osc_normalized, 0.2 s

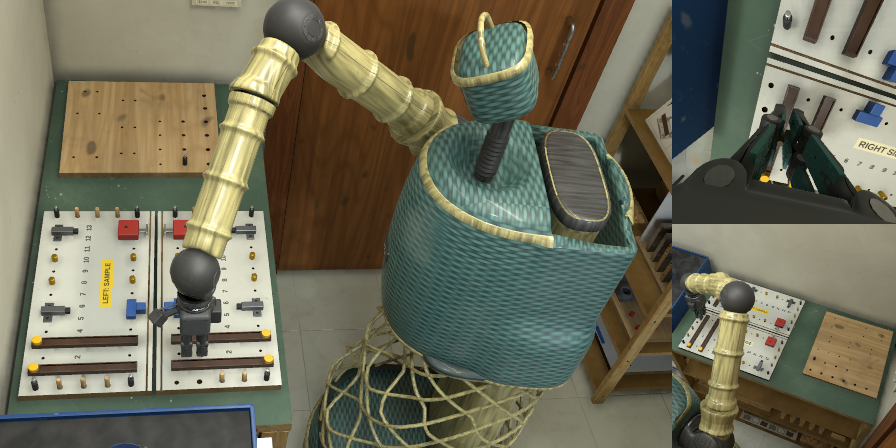R 582 261 98, 0 -1 -100, 15 -99 1, 8. Base. Camera 479 1203 1472, -9 -69 -72, -99 -1 14

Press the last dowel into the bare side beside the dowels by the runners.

[-0.014, 0.144, -0.102, -0.005, 0.002, -0.007, 1.00, 0.000, 0.000, 0.000]
